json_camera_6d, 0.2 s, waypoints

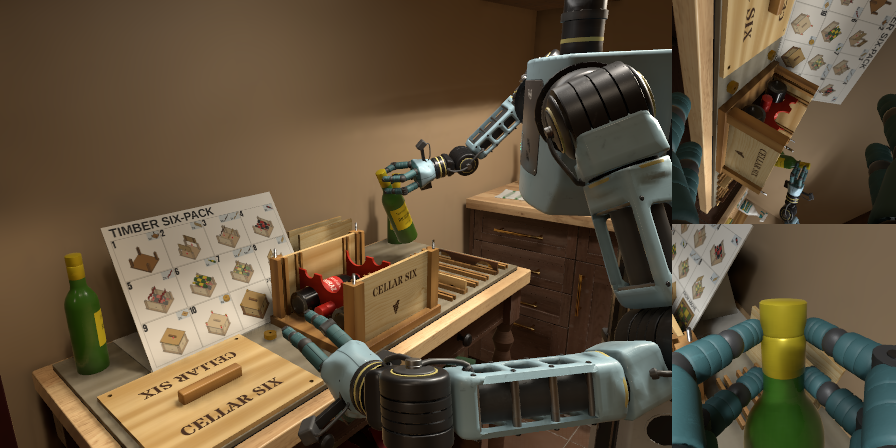R 137 -116 1353, -96 27 -1, -14 -48 87, 20, tips 18 -18 129, 19 18 130, -19 18 130, -19 -18 130. L -13 190 660, -40 9 91, -51 -85 -14, 112, tips 19 66 131, 19 -66 131, -19 -66 131, -19 66 131. Base. Camera 533, -3 -96 -27
{"right": {"position": [0.137, -0.116, 1.353], "rotation": [-0.225, -0.836, -0.501, -0.142, -0.480, 0.866], "gripper": 0.020, "thumb": [0.018, -0.018, 0.129], "index": [0.019, 0.018, 0.130], "middle": [-0.019, 0.018, 0.130], "ring": [-0.019, -0.018, 0.130]}, "left": {"position": [-0.013, 0.190, 0.660], "rotation": [-0.764, 0.520, -0.381, -0.508, -0.850, -0.141], "gripper": 0.112, "thumb": [0.019, 0.066, 0.131], "index": [0.019, -0.066, 0.131], "middle": [-0.019, -0.066, 0.131], "ring": [-0.019, 0.066, 0.131]}, "base": [0.000, 0.000, 0.000]}

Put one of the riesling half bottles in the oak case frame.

{"right": {"position": [0.095, -0.104, 1.286], "rotation": [-0.371, -0.710, -0.599, -0.292, -0.523, 0.801], "gripper": 0.006, "thumb": [0.018, 0.004, 0.119], "index": [0.019, -0.017, 0.109], "middle": [-0.019, -0.017, 0.109], "ring": [-0.019, 0.015, 0.110]}, "left": {"position": [-0.013, 0.190, 0.659], "rotation": [-0.765, 0.520, -0.381, -0.507, -0.850, -0.142], "gripper": 0.112, "thumb": [0.019, 0.066, 0.131], "index": [0.019, -0.066, 0.131], "middle": [-0.019, -0.066, 0.131], "ring": [-0.019, 0.066, 0.131]}, "base": [0.000, 0.000, 0.000]}
